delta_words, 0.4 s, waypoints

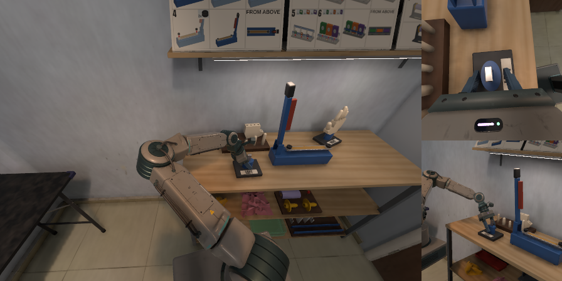R 202 650 561, 55 83 5, 10 0 -100, 55. Base. Camera 704, 0 66 75, 100 0 0

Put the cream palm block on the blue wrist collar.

R left 5 up 11 tipaway 0 B500500500
